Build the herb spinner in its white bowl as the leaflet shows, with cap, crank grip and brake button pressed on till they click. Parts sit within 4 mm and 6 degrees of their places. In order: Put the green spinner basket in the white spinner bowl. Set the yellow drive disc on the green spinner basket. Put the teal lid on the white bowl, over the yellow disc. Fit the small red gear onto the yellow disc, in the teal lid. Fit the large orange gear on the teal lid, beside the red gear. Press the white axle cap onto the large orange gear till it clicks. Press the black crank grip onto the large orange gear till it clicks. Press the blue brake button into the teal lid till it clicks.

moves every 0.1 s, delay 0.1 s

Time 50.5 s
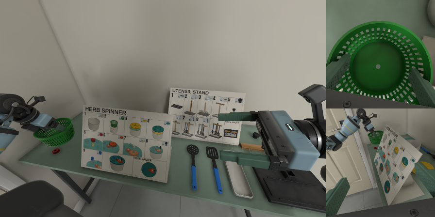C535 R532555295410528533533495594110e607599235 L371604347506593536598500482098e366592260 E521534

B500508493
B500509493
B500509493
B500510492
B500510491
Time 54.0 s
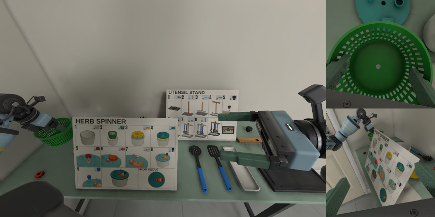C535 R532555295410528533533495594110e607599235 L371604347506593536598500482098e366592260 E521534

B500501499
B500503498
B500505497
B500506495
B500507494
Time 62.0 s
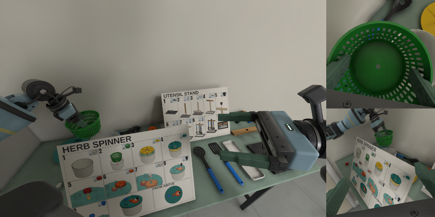C535 R532555295410528533533495594110e607599235 L408596351527593525567501425099e363573271 E521534

L527502488500519499500
L524504486500519499500
L521504486500519500500
L518506486500519500500
L515507487500518499500
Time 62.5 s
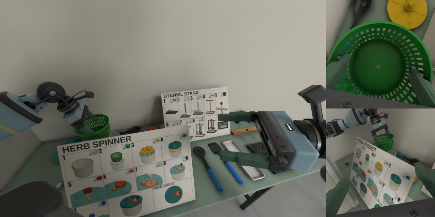C535 R532555295410528533533495594110e607599235 L422598344534593514536501407099e363568274 E521534

L512508489500518499500
L509509491499519500500e504505506
L507509494499519500500e506508508
L505508496500519500500e507510508
L502507498500519500500
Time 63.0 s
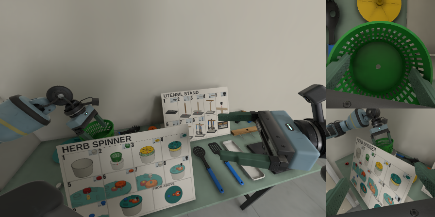C535 R532555295410528533533495594110e607599235 L427602339537593500500500400099e365570276 E521534

L500509500500518500500
L500514501500515500500
L499522501500511500500
L499533500500506500500
L500538500
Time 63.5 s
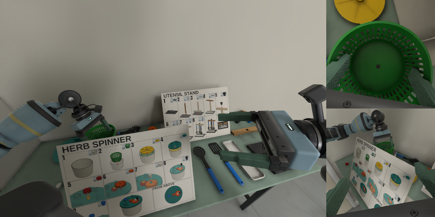C535 R532555295410528533533495594110e607599235 L428611339536593490472500404099e369576280 E521534

L500526499
hold
hold
L500499500
hold
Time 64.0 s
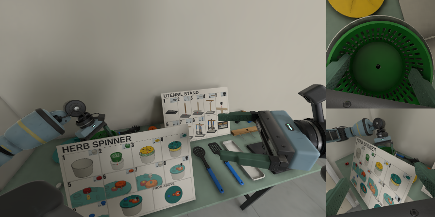C535 R532555295410528533533495594110e607599235 L428620339536593490472500404099e369580278 E521534

L500501500
L500502500
L501504500
L501505500
L500505500
L500505500
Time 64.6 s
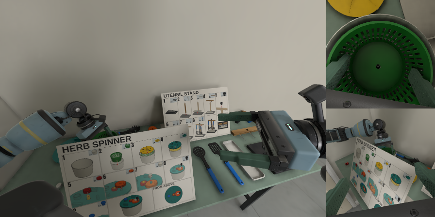C535 R532555295410528533533495594110e607599235 L428622339536593490472500404099e369580278 E521534

L501505500
L501505500
L500505500
L500505500
L500505500
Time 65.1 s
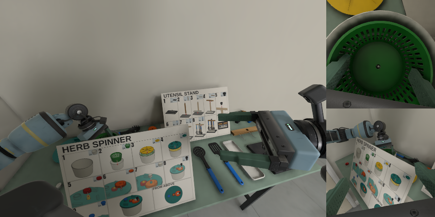C535 R532555295410528533533495594110e607599235 L428625339536593490472500404099e370581278 E521534

L500504500
L500504499
L500505499
L500505500
L500500500
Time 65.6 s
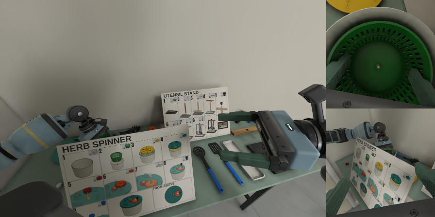C535 R532555295410528533533495594110e607599235 L428627339536593490472500404098e370582278 E521534

hold
hold
hold
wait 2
L500500501500500500490
L500500501500500500490
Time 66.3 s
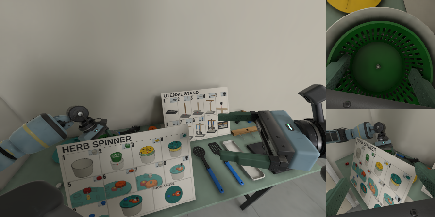C535 R532555295410528533533495594110e607599235 L428626339536593490472500404098e370582278 E521534

L500500500500500500494
hold
hold
hold
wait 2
L500483500
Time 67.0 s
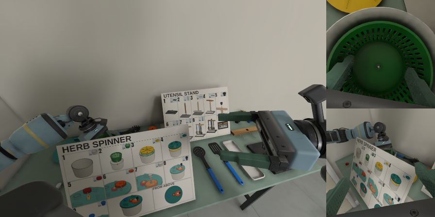C535 R532555295410528533533495594110e607599235 L428626339536593490472500404086e370582278 E521534

L501466500500501500500
L506457499500504500500
L513455498499507499497
L523459498499508499500e514497521
L532464498500507499492e516492525
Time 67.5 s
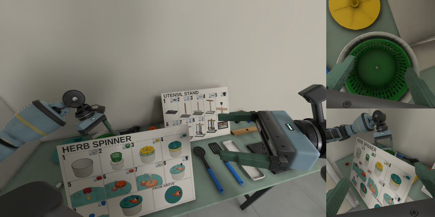C535 R532555295410528533533495594110e607599235 L432607338536592487465500406083e371578282 E521534

L538468498500505499500e517489526
L540471499499504499493e521490527
L542473501499504498500e525490528
L542473503500504498489e525486527
L540472506500504498500e527482527
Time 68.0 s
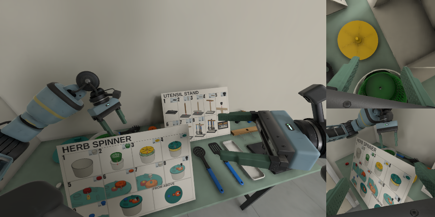C535 R532555295410528533533495594110e607599235 L453591338536592482457500410063e382573297 E521534

L534472511499505498477e528480525
L514483520499506498500e520482517
L494499526499507497487e509489508
L490521521498503496500e500502500
L497539512499498497500
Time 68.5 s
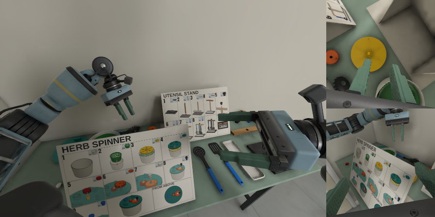C535 R532555295410528533533495594110e606599235 L462583347537590477447500415032e393564307 E521534

L506547505499494498500
L512548501499492498500
L515547500500491499500
L516546500500491499500
L514542500500491499500
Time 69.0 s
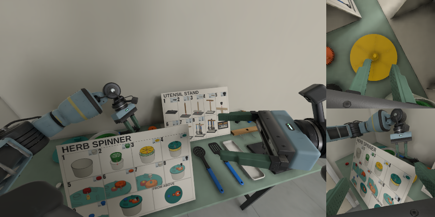C535 R532554295410528533533495594110e607599235 L467608349543588480459500409032e392573304 E521534

L510536501500491499500
L505521501
L502507500500498500500
hold
hold
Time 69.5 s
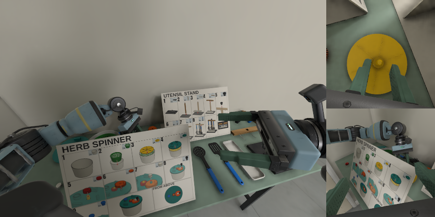C535 R532554295410528533533495594110e607599235 L471621349546587484468500405032e392579302 E521534

L504508499
L508517498501500500500
L508522497
L506522498
L503518499
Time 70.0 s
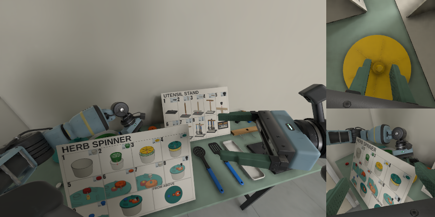C535 R532554295410528533533495594110e607599235 L474628348546588485468500405032e394582302 E521534

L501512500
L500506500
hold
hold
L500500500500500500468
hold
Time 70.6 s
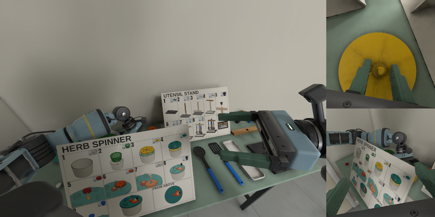C535 R532554295410528533533495594110e607599235 L474633348546588485468500405032e395584302 E521534

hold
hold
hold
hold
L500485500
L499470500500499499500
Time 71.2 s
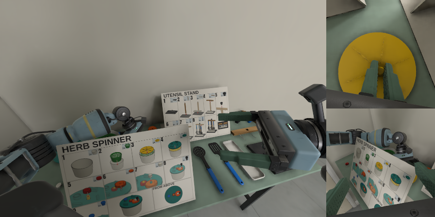C535 R532554295410528533533495594110e607599235 L474633348546588485468500405011e395584302 E521534

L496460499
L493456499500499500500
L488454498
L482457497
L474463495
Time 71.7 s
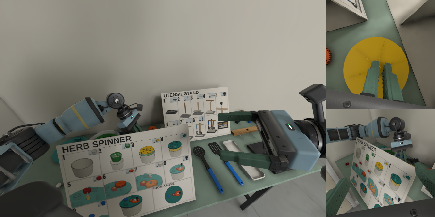C535 R532554295410528533533495594110e607599235 L471612348547587486470501405001e390576302 E521534

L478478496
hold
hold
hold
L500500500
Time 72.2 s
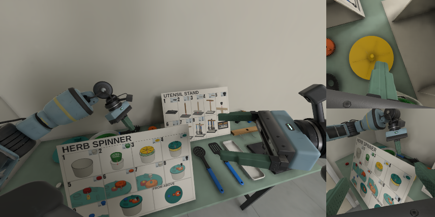C535 R532554295410528533533495594110e607599235 L463602346547587486470501405000e385571300 E521534

L499500500500500500510
L502507501500500500508
L505518502500499501527
L509529504500499502500
L511534506501498502500
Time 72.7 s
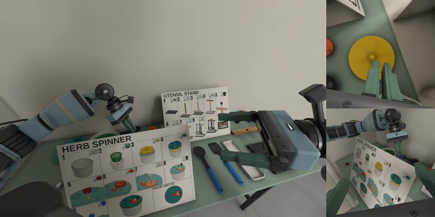C535 R532554295410528533533495594110e607599235 L464605347546588486470500405008e386573300 E521534

L511533506501499502500
L508529504500501502500
L505518502
L501507501
L500501500
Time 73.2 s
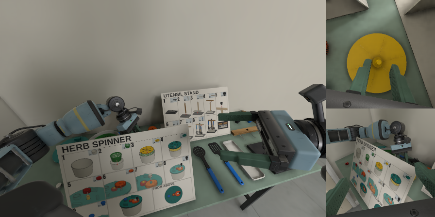C535 R532554295410528533533495594110e607599235 L469621349543589486470500405031e391579302 E521534

hold
hold
L503506499
L506515498
L507521498
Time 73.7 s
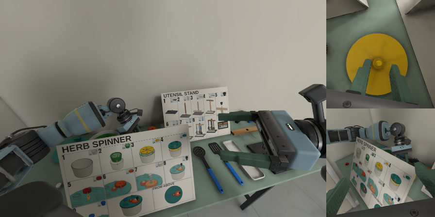C535 R532554295410528533533495594110e607599235 L470623349543589486470500405031e391579302 E521534

L506522499501500500500
L504519499
L502514499
L500508500
hold
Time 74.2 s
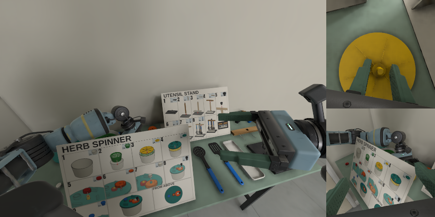C535 R532554295410528533533495594110e607599235 L472633348543589487470501405031e393584301 E521534

hold
L500500500500500500468
hold
hold
hold
hold
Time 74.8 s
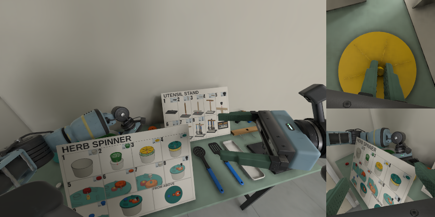C535 R532554295410528533533495594110e607599235 L472633348543589487470501405011e393584301 E521534

hold
L500486499500499500500
L500471499500497500500
L500460497
L499455495499499500500
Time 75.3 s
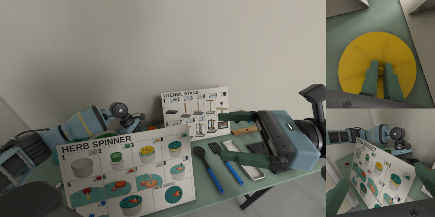C535 R532554295410528533533495594110e607599235 L472625348544589488473501404011e392582301 E521534

L494453494
L488455493500501500500
L477463492500503500500
L467472491499504499500
L459484492
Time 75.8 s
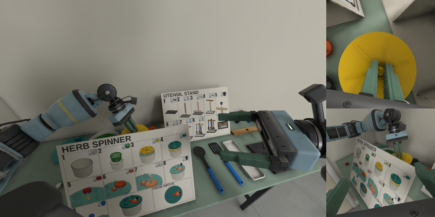C535 R532554295410528532532495594110e606599235 L464602344543589487471501404011e387573301 E521534

L455494493499502500500
L453502493
L453506494500502500500
L454509494500502500500
L457513494
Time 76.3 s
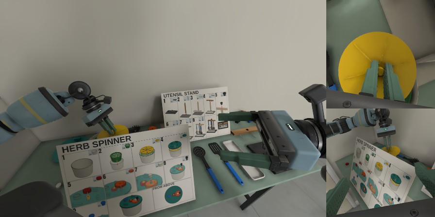C535 R532554295410528533533495594110e607599235 L439601340544589485467500406011e372565288 E521534

L470520496500501501500
L484524498500502501500
L494516499
L498505500
hold
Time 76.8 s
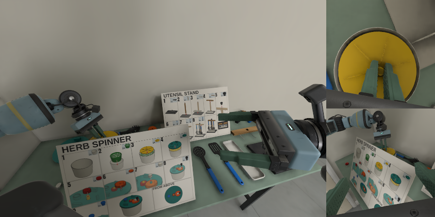C535 R532554295410528533533495594110e607599235 L428610338542589484465500406011e366561281 E521534

hold
L501501500
L501503499
L501505499
L500505500
L500505500
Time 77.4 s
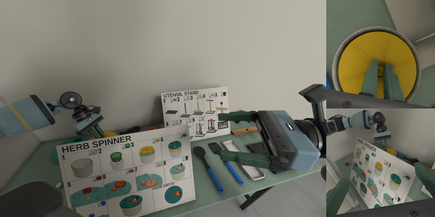C535 R532554295410528533533495594110e607599235 L428611338542589484465500406011e366561281 E521534

L500505500
L500505500
L500505500
L500500500
hold
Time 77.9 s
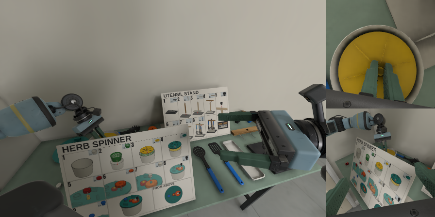C535 R532554295410528533533495594110e607599235 L428613338542589484465500406011e366561281 E521534

hold
hold
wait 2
L500500500500500500514
hold
hold
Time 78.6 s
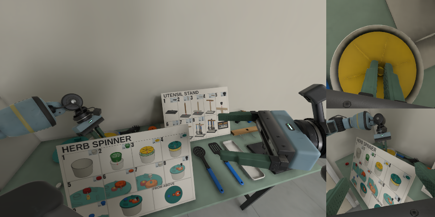C535 R532554295410528533533495594110e607599235 L428613338542589484465500406017e366561281 E521534

hold
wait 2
L500488500500498499500
L500479502500494499500
L499482505500489500500
L500491509500484500500
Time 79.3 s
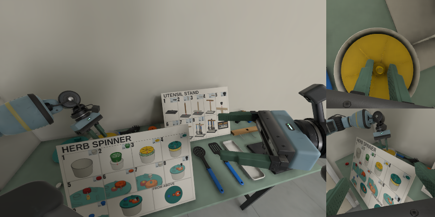C535 R532554295410528533533495594110e607599235 L428609339544589486469500405025e365560280 E521534

L499496512500482500500
L498498514500481500503
L498498516500481500500
L498498516500482500500
L497499516500482500500
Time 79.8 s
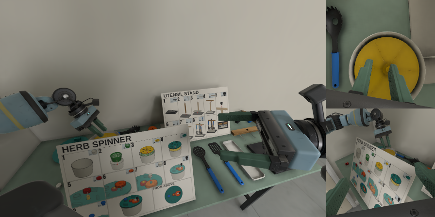C535 R532554295410528533533495594110e607599235 L427606345546589501502500400028e364557278 E521534

L496500516500481500503
L496500516500481500500
L496500515501481500500
L496500514501482500500
L495500513500482500503
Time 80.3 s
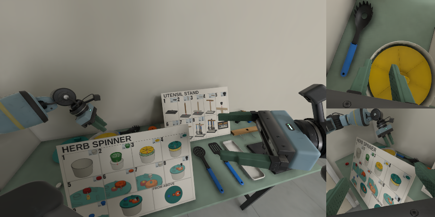C535 R532554295410528533533495594110e607599235 L425605354543589517537500407031e364557278 E521534

L495500513500481500500
L495501512501481500500
L495501510501482500500
L494502509500482500500
L493502508500481500500
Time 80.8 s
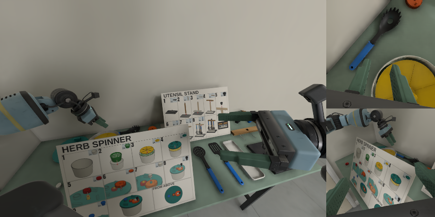C535 R532554295410528533533495594110e607599235 L423606361534589531567500425034e364557278 E521534

L493503507500481500504
L492502506501481500500
L492503505501482500500
L492503504500482500500
L492503503500481500500
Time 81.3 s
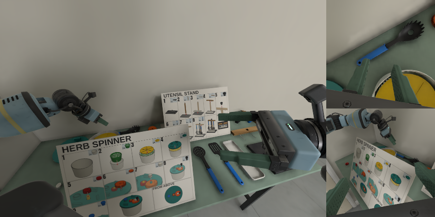C535 R532554295410528533533495594110e607599235 L418607364522588542589500454038e363557278 E521534

L491504502500481500500
L490504500500482500504
L490504499501482500500
L490504498501481500504
L489505497500481500500
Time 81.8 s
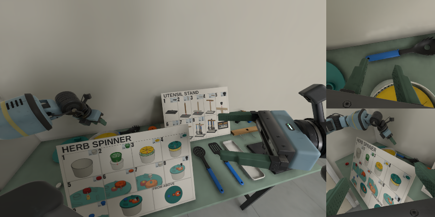C535 R532554295410528533533495594110e607599235 L413609365506588547599500487042e364558278 E521534

L489505496500481500500
L489506495501481500500
L488506495501482500503
L487506494500482500500
L487506492500481501500
